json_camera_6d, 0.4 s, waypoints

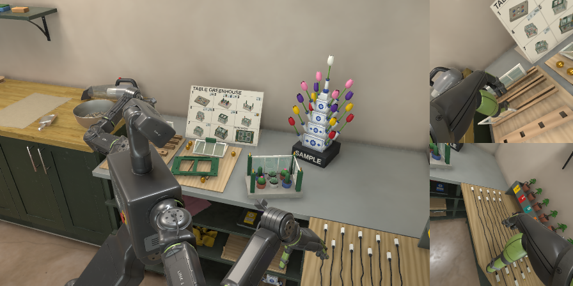R 239 325 1006, 1 85 53, 89 -25 38, 96, tips 15 -12 123, 21 106 124, 4 106 125, -13 107 122, -28 104 102. L -347 -119 1913, 2 85 53, -33 51 -80, 18, tips 16 -30 124, 24 -63 125, 6 -63 125, -10 -40 66, -22 -39 59. Base. Camera 1065, -1 -85 -53
{"right": {"position": [0.239, 0.325, 1.006], "rotation": [-0.449, -0.467, 0.762, 0.894, -0.245, 0.376], "gripper": 0.096, "thumb": [0.015, -0.012, 0.123], "index": [0.021, 0.106, 0.124], "middle": [0.004, 0.106, 0.125], "ring": [-0.013, 0.107, 0.122], "little": [-0.028, 0.104, 0.102]}, "left": {"position": [-0.347, -0.119, 1.913], "rotation": [0.943, 0.158, -0.291, -0.331, 0.507, -0.796], "gripper": 0.018, "thumb": [0.016, -0.030, 0.124], "index": [0.024, -0.063, 0.125], "middle": [0.006, -0.063, 0.125], "ring": [-0.010, -0.040, 0.066], "little": [-0.022, -0.039, 0.059]}, "base": [0.000, 0.000, 0.000]}

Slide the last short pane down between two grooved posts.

{"right": {"position": [0.239, 0.324, 1.006], "rotation": [-0.449, -0.467, 0.762, 0.893, -0.245, 0.377], "gripper": 0.096, "thumb": [0.015, -0.012, 0.123], "index": [0.021, 0.106, 0.124], "middle": [0.004, 0.106, 0.125], "ring": [-0.013, 0.107, 0.122], "little": [-0.028, 0.104, 0.102]}, "left": {"position": [-0.421, -0.110, 1.934], "rotation": [0.950, 0.147, -0.274, -0.310, 0.506, -0.805], "gripper": 0.018, "thumb": [0.016, -0.030, 0.124], "index": [0.024, -0.064, 0.126], "middle": [0.006, -0.064, 0.125], "ring": [-0.010, -0.040, 0.066], "little": [-0.021, -0.039, 0.059]}, "base": [0.000, 0.000, 0.000]}
